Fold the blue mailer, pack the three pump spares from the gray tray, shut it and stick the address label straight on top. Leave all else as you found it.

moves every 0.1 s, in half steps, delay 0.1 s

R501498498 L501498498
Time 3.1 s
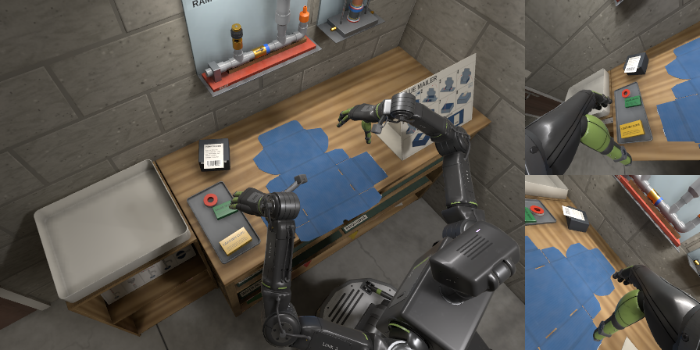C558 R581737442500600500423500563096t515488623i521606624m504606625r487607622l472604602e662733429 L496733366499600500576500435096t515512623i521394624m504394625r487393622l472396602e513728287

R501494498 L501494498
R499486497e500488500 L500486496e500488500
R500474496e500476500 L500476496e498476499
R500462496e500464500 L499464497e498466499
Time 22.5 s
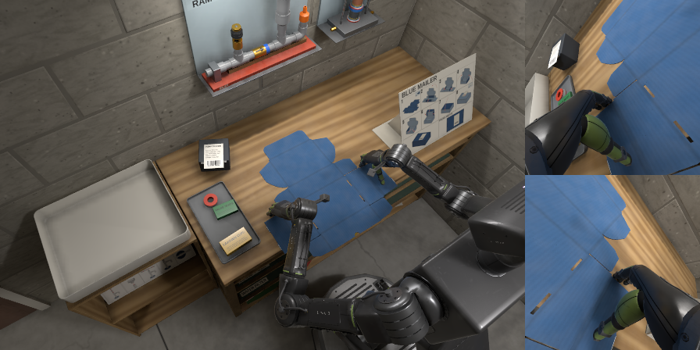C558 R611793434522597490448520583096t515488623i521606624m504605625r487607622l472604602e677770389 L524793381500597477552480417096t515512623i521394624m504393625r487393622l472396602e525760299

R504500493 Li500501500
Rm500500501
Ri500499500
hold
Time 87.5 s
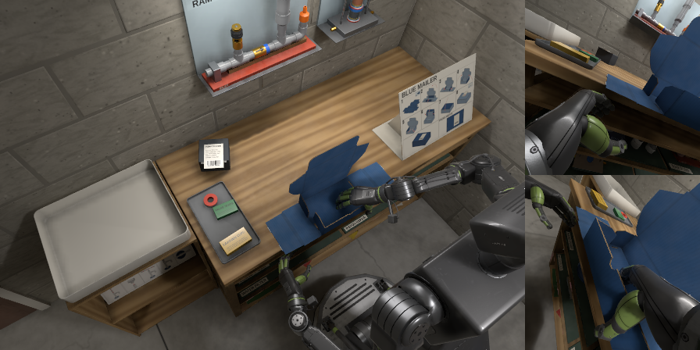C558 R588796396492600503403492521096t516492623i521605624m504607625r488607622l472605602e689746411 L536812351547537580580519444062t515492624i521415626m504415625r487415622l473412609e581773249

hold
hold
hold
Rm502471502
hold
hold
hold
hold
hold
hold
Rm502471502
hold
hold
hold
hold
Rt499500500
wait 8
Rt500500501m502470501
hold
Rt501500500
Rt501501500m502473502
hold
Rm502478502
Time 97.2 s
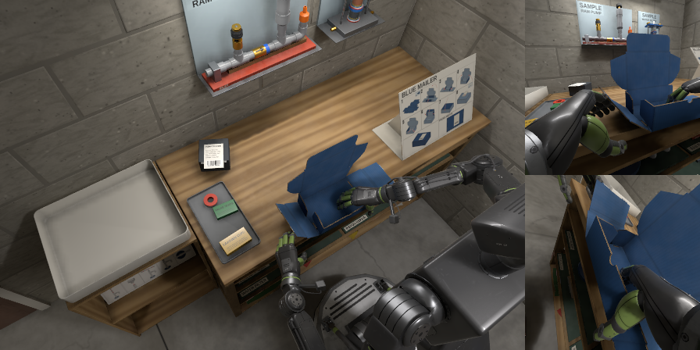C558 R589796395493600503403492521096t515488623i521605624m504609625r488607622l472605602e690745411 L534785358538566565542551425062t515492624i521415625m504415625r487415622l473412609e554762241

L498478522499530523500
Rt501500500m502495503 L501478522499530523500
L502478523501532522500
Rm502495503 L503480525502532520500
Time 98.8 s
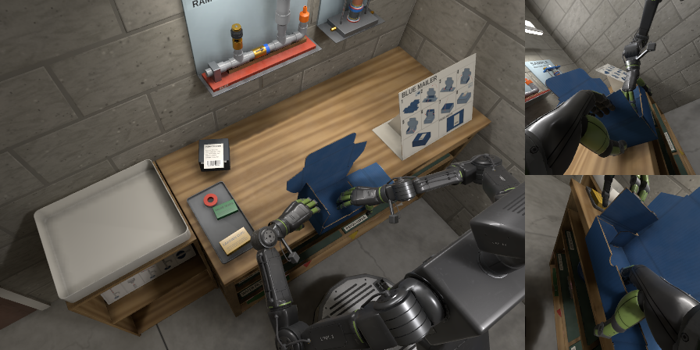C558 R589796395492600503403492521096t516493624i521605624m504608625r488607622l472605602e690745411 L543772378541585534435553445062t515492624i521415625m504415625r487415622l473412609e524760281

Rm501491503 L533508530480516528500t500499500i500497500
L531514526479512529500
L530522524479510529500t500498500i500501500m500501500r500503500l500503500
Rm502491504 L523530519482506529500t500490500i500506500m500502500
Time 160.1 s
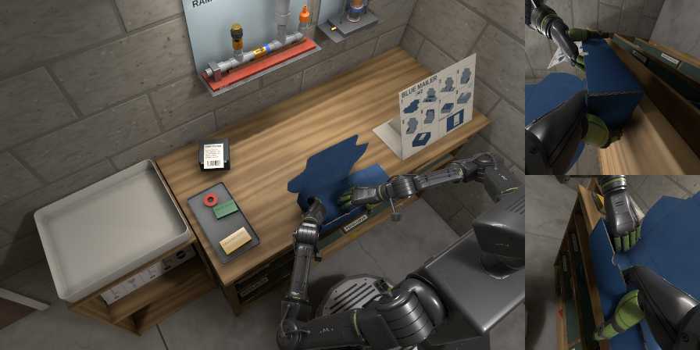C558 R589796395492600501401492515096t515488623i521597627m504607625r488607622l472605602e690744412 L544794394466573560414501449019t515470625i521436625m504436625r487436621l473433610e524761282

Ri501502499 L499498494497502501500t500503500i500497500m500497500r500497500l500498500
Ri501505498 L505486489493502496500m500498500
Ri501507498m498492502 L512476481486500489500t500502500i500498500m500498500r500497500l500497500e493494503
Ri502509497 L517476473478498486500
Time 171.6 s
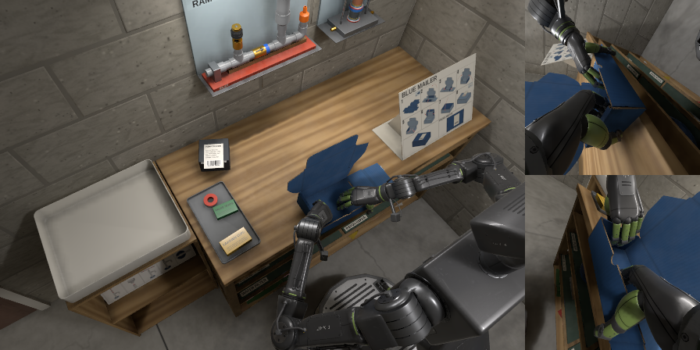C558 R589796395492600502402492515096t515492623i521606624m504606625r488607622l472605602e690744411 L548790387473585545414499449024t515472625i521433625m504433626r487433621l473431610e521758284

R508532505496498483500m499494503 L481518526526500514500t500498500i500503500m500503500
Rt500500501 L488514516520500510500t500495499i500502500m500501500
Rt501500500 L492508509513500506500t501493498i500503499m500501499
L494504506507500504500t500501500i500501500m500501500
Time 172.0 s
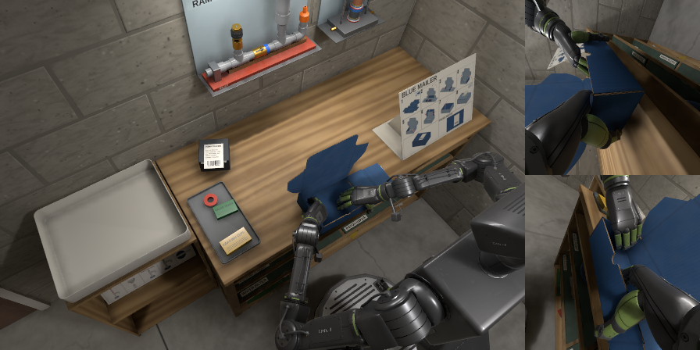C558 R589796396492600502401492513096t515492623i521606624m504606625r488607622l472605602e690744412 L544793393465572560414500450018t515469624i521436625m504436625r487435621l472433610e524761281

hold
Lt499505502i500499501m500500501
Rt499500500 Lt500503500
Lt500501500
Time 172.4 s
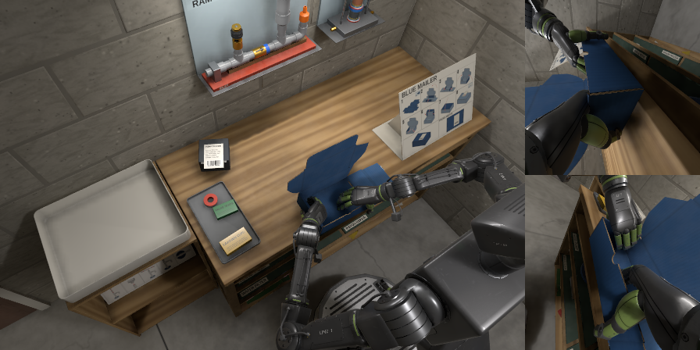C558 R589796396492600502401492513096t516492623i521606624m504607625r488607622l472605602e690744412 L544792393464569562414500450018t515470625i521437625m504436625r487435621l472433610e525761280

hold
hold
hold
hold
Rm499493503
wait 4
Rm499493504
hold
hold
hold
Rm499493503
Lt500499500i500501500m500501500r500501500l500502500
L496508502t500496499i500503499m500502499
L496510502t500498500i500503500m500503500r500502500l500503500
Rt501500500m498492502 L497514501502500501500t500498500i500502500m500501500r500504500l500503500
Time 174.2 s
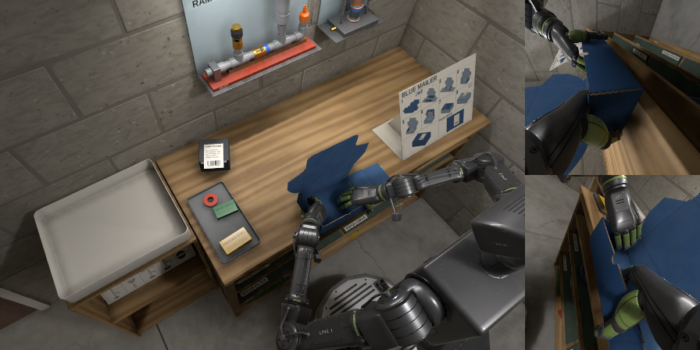C558 R589796396492600502401492513096t515492623i521606624m504607626r488607622l472605602e690744412 L544792394464569562414500450015t515468624i521438625m504438625r487436621l472435610e525761280

L497520501m500502500r500502500l500503500
L496526500502502501500t500496500i500503500m500504500r500505500l500504500
L496530500i500505500m500505500r500505500l500506500
R507530504t499497500m499492503 L494534498t500501500i500505500m500505500r500505500l500506500
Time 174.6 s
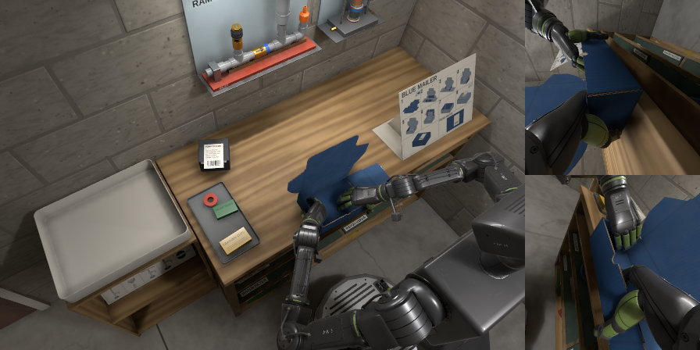C558 R589796396492600502401492513096t516492623i521606624m504607625r488607622l472605602e690744412 L544793394465569563413501450012t515467624i521440625m504440625r487439622l472438610e525761280

Rt499496500 L494538498i500506500m500505500r500505500l500506500
Rt499496500 L493538500i500506500m500505500r500505500l500505500
Rm499491503 L493538500m500505500r500505500
L491538499t501494499i500502499m500500499r500501500l501503499
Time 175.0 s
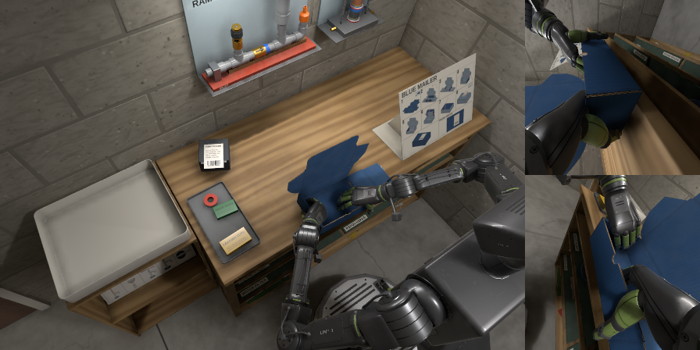C558 R589796395492600502401492513096t516488623i521606624m504608625r488607622l472605602e690744412 L545794394466570562413502450008t515469624i521446626m504446626r487445622l472445610e525761281

Rm500490503 Lt501489498i499503498m500500499r501502499
Lr501502499
Rm500489503 Lt501489497i499504498m500502499
Lr500502499l501501500
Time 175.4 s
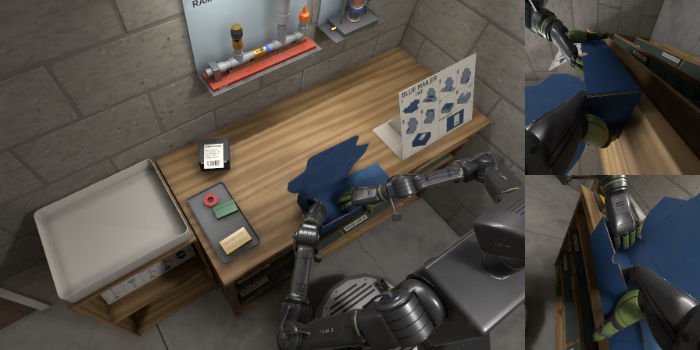C558 R589796396492600502401492513096t515487623i521606624m504608625r488607622l472605602e690744412 L545794394465571562413501450006t514468625i521447625m504446625r488447622l472447609e525761281

hold
Rt499501500 Lt501491498i500504499
Rm499488503 L492530497504500505500t501496500i500502500m500501500r500501500l500501500
L493524496502500504500t500501500i500499500m500499500r500499500l500499500
L495506492500500500500t500503500i500497500m500497500r500497500l500498500
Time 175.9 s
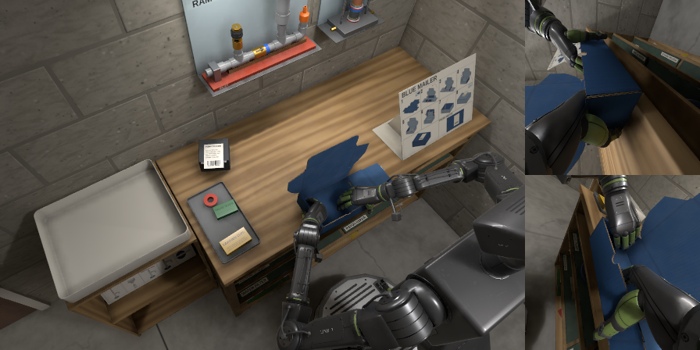C558 R589796396492600502401492513096t515488623i521606624m504607625r488607622l472605602e690744412 L545794394465571561414500450006t514468625i521447626m504446625r487446622l472447610e525761282

Rm499489504 L500484488496500500500t500499499i500501499m500501499r500501500l500501499
Rm499489504 L504452486492500495500t500501500i500500499m500500499r501500500l500499500e489490502
L508426484485498490500t500503500i500498500m500498500r501498500l501498499
L506418483478498486500t501515500i500484500m500485500r499480499l501479500
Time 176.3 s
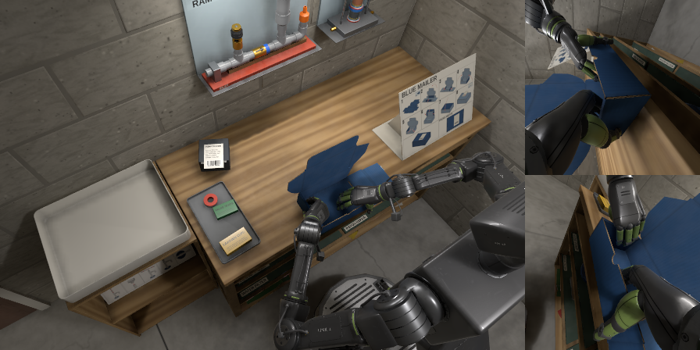C558 R589796396492600502401492513096t515488623i521606624m504606625r488607622l472605602e690744412 L546786390468578553414499449011t514469625i521444625m504443625r488444623l472445609e522759283

L503418483477496481500t501506500i500483500m500490500r500486500l499487500
Rt500501500 L496440488480492476500t501509500i500485500m500486500r500490499l500488500
L484464492487486473500t500506500i500489500m500488500r501491499l501489499
Rt501501500 L477482495490482470500i500494500
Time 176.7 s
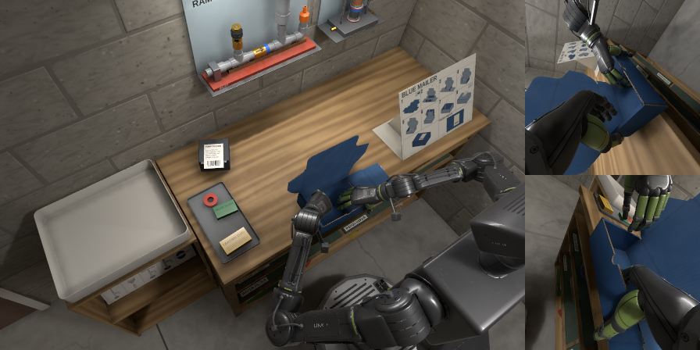C558 R589796396492600502401492513096t515489623i521606624m504606625r488607622l472605602e690744412 L546773387478588541416504445035t515479625i521427626m504430625r487429622l472430610e518754288

Rt501501500m499490503 L474494496491480469500m500495500
L473498497491480469500
Rt500502500 L472498496493480470500
Rt500502500m499491503 L473498497495480471500
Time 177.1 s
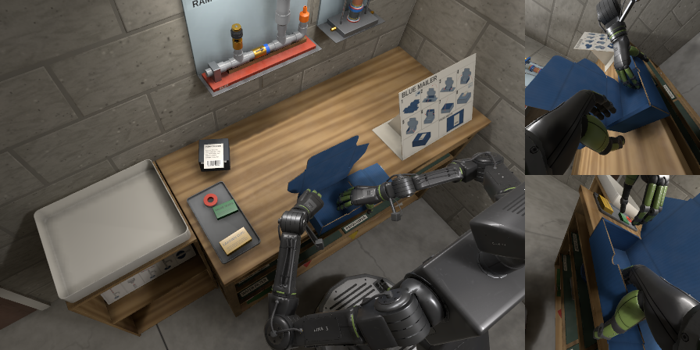C558 R589796396492600502401492513096t516490623i521606624m504606625r488607622l472605602e690744412 L541771385494594533428519433046t515484625i521422626m504422625r488422621l473420609e517753285

Rt500502500 L473498497492478471500
Rt499501500 L473498497492478471500
L472498496493480470500
L472498496493480470500
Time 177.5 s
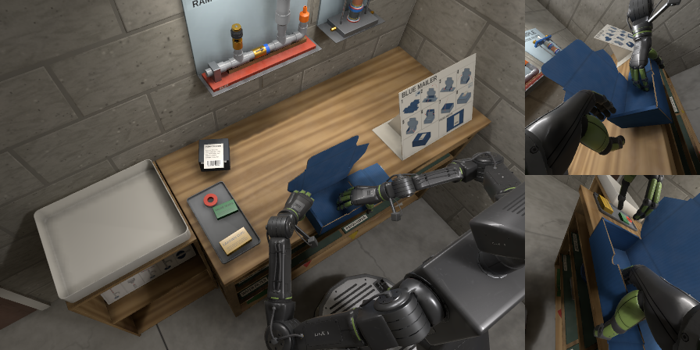C558 R589796396492600502401492513096t516492623i521606624m504606625r488607622l472605602e690744412 L536771384510595529445529422046t515484625i521422626m504422625r488422621l473420609e517753282

L473498495493480470500
Rm499492503 L474500496493480470500
L473500497493478470500
L472500496493478470500
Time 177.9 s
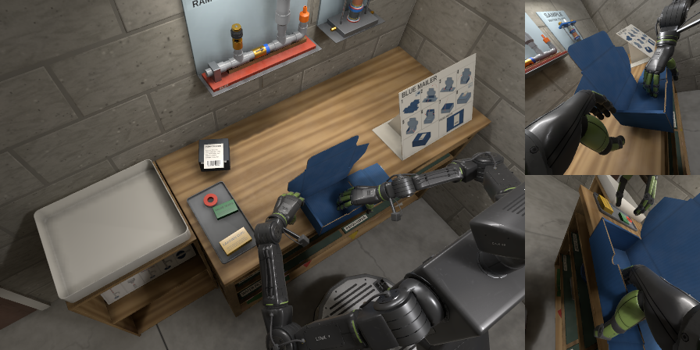C558 R589796396492600502401492513096t515492623i521606624m504606625r488607622l472605602e690744412 L531770382528592527466536413046t515484625i521422626m504422625r488422621l473420609e518754279

L473498495492480471500
L474500496492480471500
L473500497493480470500
Rm499493503 L476496501492478471500
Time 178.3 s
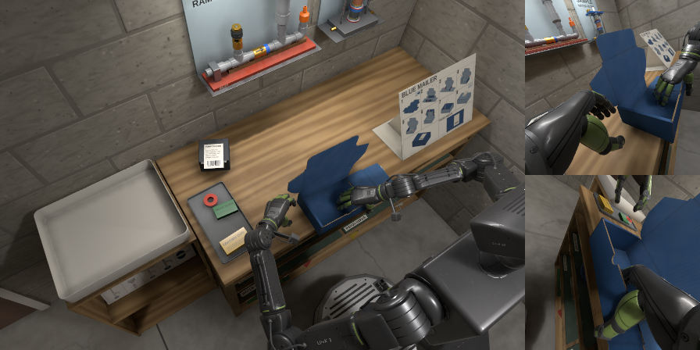C558 R589796396492600502401492513096t515492623i521606624m504606625r488607622l472605602e690744412 L526770381544585528488536408046t515484625i521422626m504422625r488422621l473420609e519754276

L476492508491476473500
L477486521489474476500
L481478533488472478500
L483474541488470481500
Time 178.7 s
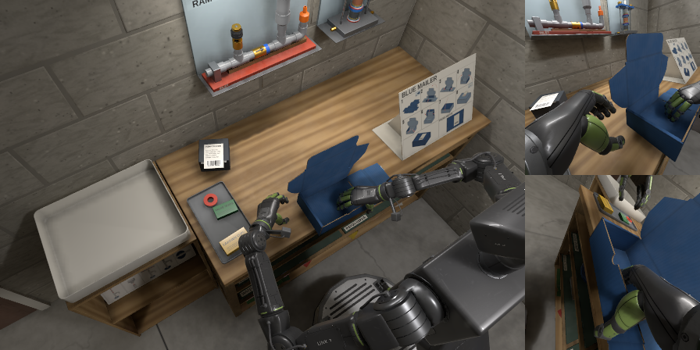C558 R589796396492600502401492513096t515492623i521606624m504606625r488607622l472605602e690744412 L521766384555577532516528405046t515484625i521422626m504422625r488422621l473420609e518754276

L484472544487470483500
L483476546486472484500
L481478549486472484500t500501500m500499500l500499500
Rm499494503 L478494557489478484500
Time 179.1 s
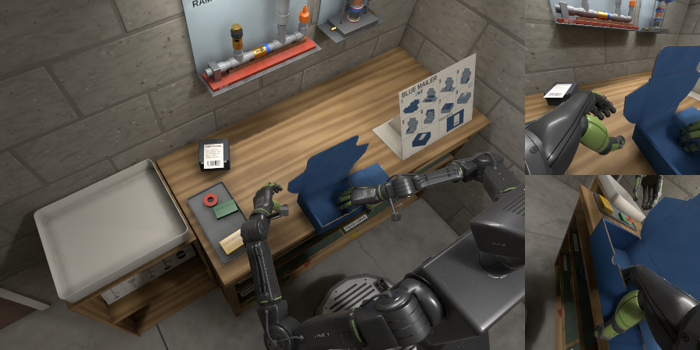C558 R589796396492600502401492513096t515492623i521606624m504606625r488607622l472605602e690744412 L518761392557573536536517408046t515484625i521422626m504422625r488422621l473420609e516752281

L479512567494484484500i500499500r500499500
Rt501500500 L492522568498492485500
L513522562500498481500
L523516545501500484500
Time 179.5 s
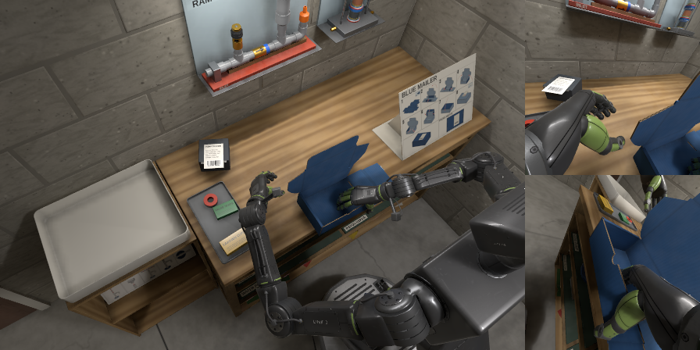C558 R589796396492600502401492513096t516492623i521606624m504606625r488607622l472605602e690744412 L515763406563567539546508412048t515484625i521422626m504421625r488421621l473419609e517753294

L524508525501500487500
Rt499500500 L517504511
hold
Lt501501500
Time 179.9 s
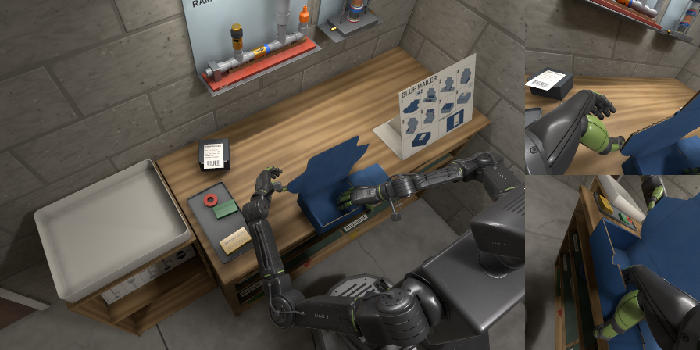C558 R589796396492600502401492513096t516492623i521606624m504606625r488607622l472605602e690744412 L520765411568562539546505412048t514484625i521421626m504421625r488421621l473419609e520755300

hold
hold
Rm499495503
hold
hold
L499500502
hold
hold
Lt500501499
hold
hold
hold
Lt500501500
hold
Lt500501501
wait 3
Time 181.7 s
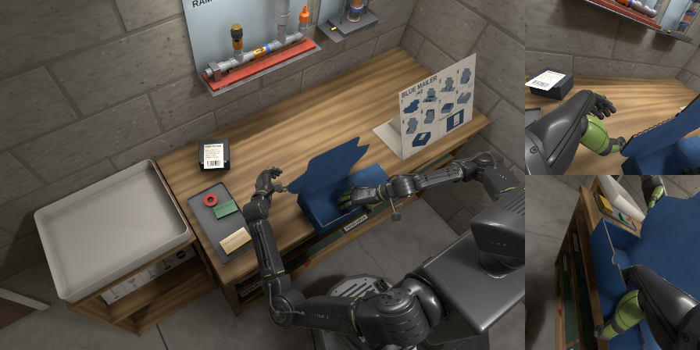C558 R589796396492600502401492513096t515493623i521606624m504606625r488607622l472605602e690744412 L520765411568562539546505412049t515486625i521421626m504421625r488421621l473419609e520755300

Rt499501500m498495503 Lt500499500
hold
Rt499500500
hold
hold
Rm499496502
hold
hold
L499500502
Rt501500500
Rm499495503
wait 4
Rm498495504
hold
hold
Rt499499500
Rt499497500
Rt499496500
hold
Rm499495502
Li500499500m500499500l500499500
L502502497499500497500t500501500
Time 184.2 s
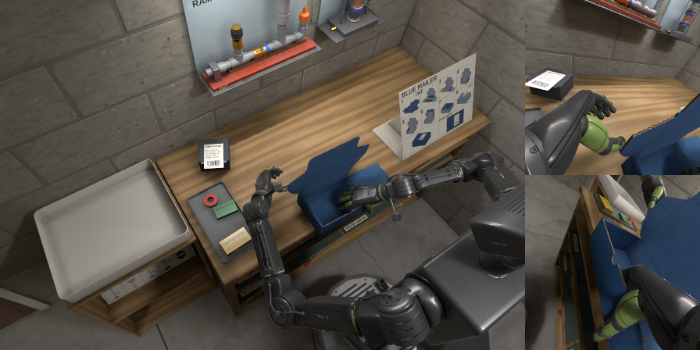C558 R589796396492600502401492513096t515487623i521606624m504607626r488607622l472605602e690744412 L520765411568562539546505412049t515485625i521421626m504421625r488421621l473419609e520755300

L507502488499500494500t500502500i500498500m500498500r500498500l500497500
L516506475500498488500t500503500i500498500m500498500r500497500
L526508462503498483500
Rt500501500 L536510461506496480500t501508500i500495500m500495500r500495500l500495500
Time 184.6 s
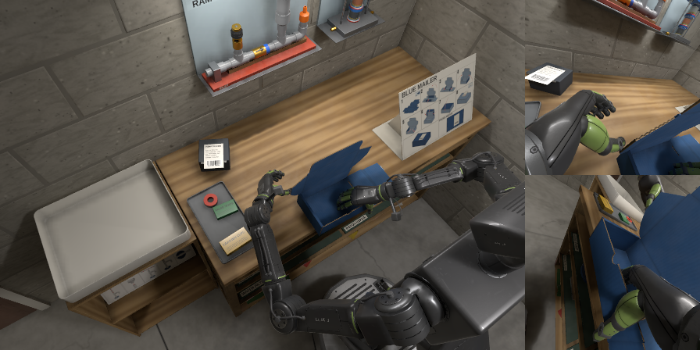C558 R589796396492600502401492513096t515487623i521606624m504607625r488607622l472605602e690744412 L523765407572557540547502412052t514486624i521419626m504419625r488419621l473416609e520757297

Rm498495503 L547508471506494480500t501510500i500495500m500495500
Rt500501500 L555500488505494482500t502511500
Rt500501500 L559490504506496487500t502506500i500502500m500503500r500503500l500502500
L556486516t502496500i500502500m500502500l500504500
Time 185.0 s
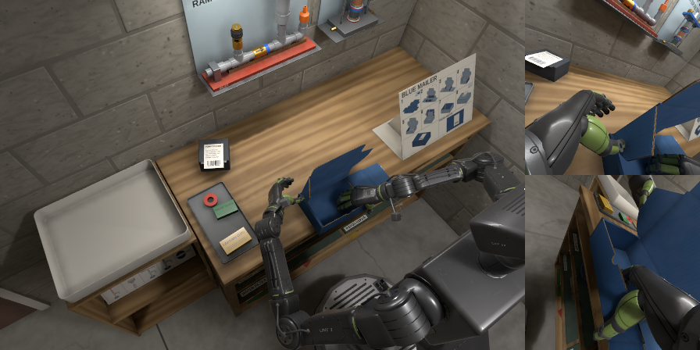C558 R589796396492600502401492513096t515488623i521606624m504606625r488607622l472605602e690744412 L533765401577546545551500414061t513491624i521415626m504415625r488415621l473412609e525762287

L548486521t502488500i500504500m500503500r500506500l499506500
Rt500499500 L536488522t502484499i500505500m500502500
Rm499495503 L528492520t502486498i500506499m500503499l500503500
L522494518t502489498i500506499m500505499r500504500l500504500
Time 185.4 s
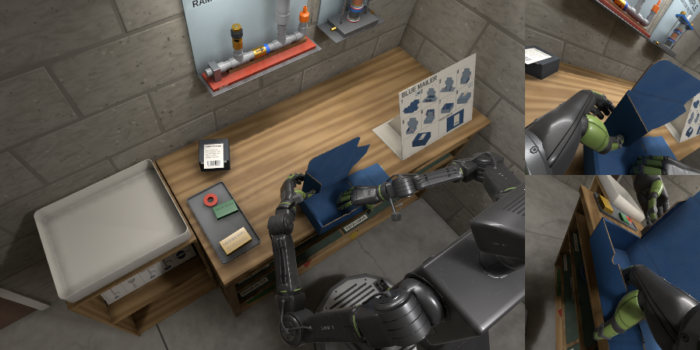C558 R589796396492600502401492513096t515488623i521606624m504607625r488607622l472605602e690744412 L542762405577544546551500414045t513479624i521420626m504418625r488420621l472418609e527764289

L519496519t502495499r500504500l500505500
L516496520t502501500i500501500m500502500r500504500
L512496519t502500501i500502501m500503501r500504500l500504500
L510498518r500504500l500503500
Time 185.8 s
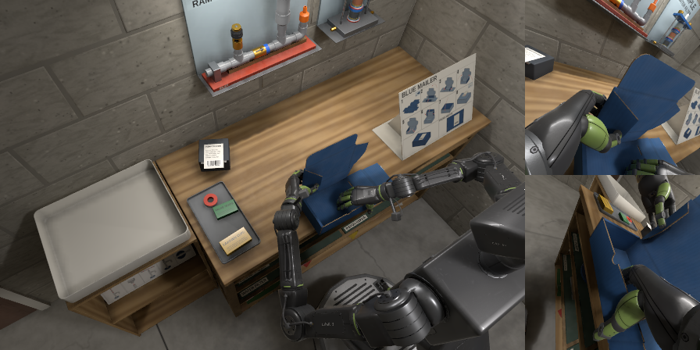C558 R589796396492600502401492513096t515488623i521606624m504607625r488607622l472605602e690744412 L547761408577544546551500414036t514474623i521424625m504422625r488425621l472423609e529765293

L508500517i500502500m500502500
L505500515t501497500i500503500m500503500r500503500l500503500
L501500513t501496500r500503500l500503500
Rm499494503 L501500510i500502500m500503500l500503500
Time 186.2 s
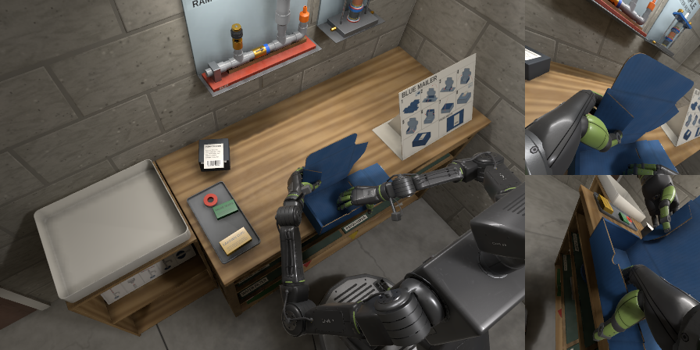C558 R589796396492600502401492513096t515488623i521606624m504607625r488607622l472605602e690744412 L548761411577544546551500414031t515473623i521427625m504426625r488429621l473427609e529765296

L500500507t501496500i500502500m500503500r500502500l500503500
Lt501496499i500503499r500503500l500503500
Lm500502499
Rt500501500 Lt501496499i500503499m500502499r500503500l500502500
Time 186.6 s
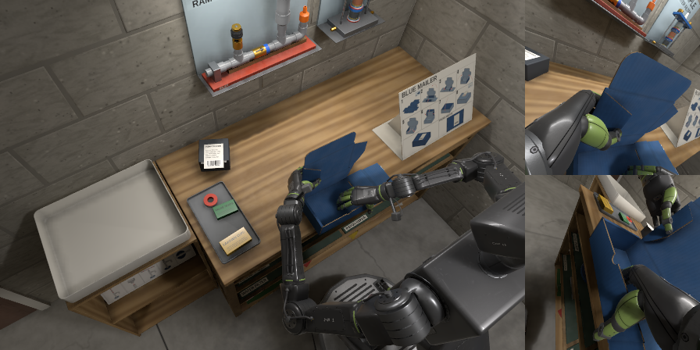C558 R589796396492600502401492513096t515488623i521606624m504607625r488607622l472605602e690744412 L549761412577544546551500414025t515469623i521430625m504429625r488432621l473430609e530765297

Li500502500m500502500
Rt500502500 Lt501496499i500502500
L497500501t501495499i500503500m500501500
Rt500503500 L496502495m500501500l500501500
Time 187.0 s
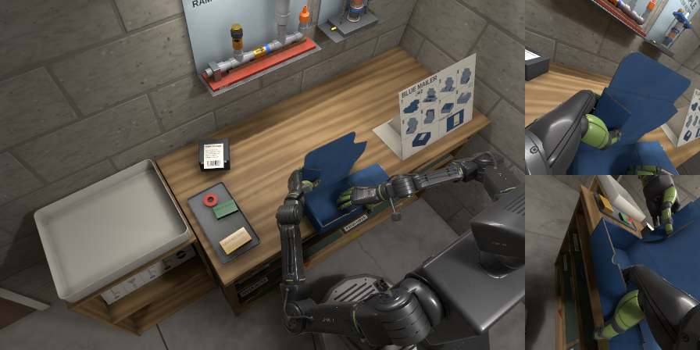C558 R589796396492600502401492513096t515489623i521606624m504607625r488607622l472605602e690744412 L549761412577544546551500414022t515468623i521431625m504431625r488434621l473432609e530765297

Rt500500501 L490504486t500498500i500501500
Rt500498500 L481506478t500501500i500499500m500499500l500501500
L467506470t499504500i500497500m500497500r500498500l500497500
Rt500498500 L454510464t499500500i500500499m500499500r500501500l500499500
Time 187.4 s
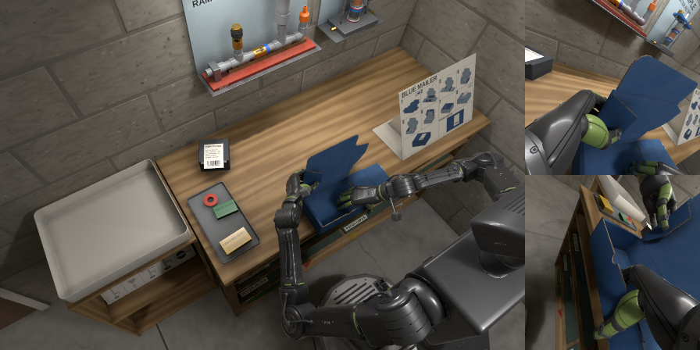C558 R589796396492600502401492513096t515489623i521606624m504607625r488607622l472605602e690744412 L546761408577544546551500414023t515469623i521431625m504431625r488433622l473432609e529765294

L447510460499500502500t500501500i500499500m500499500r500500499l500498500
Rm498493503 L450506456500502504500t500501500i500498500m500498500r500499499l500498500
Rt499500500 L464498444497508512500t500517501i500485501m500487500r500485500l500485500
Rt499501500 L487492430496512521500t500508501i500494501m500495501r500492501l500494500
